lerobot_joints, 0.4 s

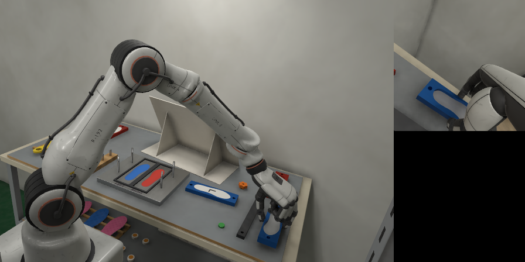R joints 37 25 104 -66 43 82, 511 -458 55, 0 -4 -100, 3 -100 4, 30, tips 21 31 176, 21 103 178, 9 62 91, -14 58 82, -31 58 74. Torso joints 501. Base. Camera -344 -496 683, 85 34 -39, 42 -90 11
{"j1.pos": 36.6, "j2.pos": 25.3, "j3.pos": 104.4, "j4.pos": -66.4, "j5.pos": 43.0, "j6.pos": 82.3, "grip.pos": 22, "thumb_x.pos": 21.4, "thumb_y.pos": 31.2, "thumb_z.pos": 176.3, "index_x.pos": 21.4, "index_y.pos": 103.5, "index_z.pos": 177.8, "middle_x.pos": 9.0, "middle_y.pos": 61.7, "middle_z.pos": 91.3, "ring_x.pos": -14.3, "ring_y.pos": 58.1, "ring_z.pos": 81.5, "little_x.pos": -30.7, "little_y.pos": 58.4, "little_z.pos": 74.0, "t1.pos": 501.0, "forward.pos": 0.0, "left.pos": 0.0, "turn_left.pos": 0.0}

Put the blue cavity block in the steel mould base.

{"j1.pos": 36.6, "j2.pos": 15.4, "j3.pos": 108.1, "j4.pos": -55.9, "j5.pos": 36.7, "j6.pos": 62.6, "grip.pos": 12, "thumb_x.pos": 24.9, "thumb_y.pos": 69.2, "thumb_z.pos": 165.0, "index_x.pos": 26.7, "index_y.pos": 65.9, "index_z.pos": 166.6, "middle_x.pos": 9.0, "middle_y.pos": 64.0, "middle_z.pos": 88.7, "ring_x.pos": -14.3, "ring_y.pos": 60.2, "ring_z.pos": 79.9, "little_x.pos": -30.8, "little_y.pos": 59.5, "little_z.pos": 72.5, "t1.pos": 501.3, "forward.pos": -0.1, "left.pos": 0.0, "turn_left.pos": 0.0}
